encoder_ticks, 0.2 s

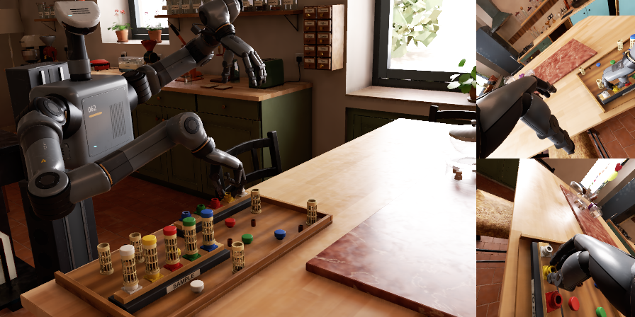R joints 43 52 -43 124 51 -73 33, 544 -64 68, 0 1 -100, 81 58 0, 14, tips 17 32 124, 25 63 125, 6 61 125, -13 42 59. L joints 90 85 -51 104 -84 83 -150, 504 161 335, 0 0 -100, -97 26 0, 96, tips 17 13 122, 29 -106 123, 6 -107 125, -18 -107 121. Torso joints 654. Camera 1048 -1195 549, -37 88 -30, 93 37 -4
2532,2637,1559,3457,2625,1214,2427,14,17,32,124,25,63,125,6,61,125,-13,42,59,3074,3010,1463,3236,1092,2998,344,96,17,13,122,29,-106,123,6,-107,125,-18,-107,121,654

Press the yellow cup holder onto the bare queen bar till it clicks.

2533,2637,1559,3457,2626,1213,2427,19,17,29,124,25,66,125,6,64,125,-13,42,59,3074,3010,1463,3236,1092,2998,345,96,17,13,122,29,-106,123,6,-107,125,-18,-107,121,654
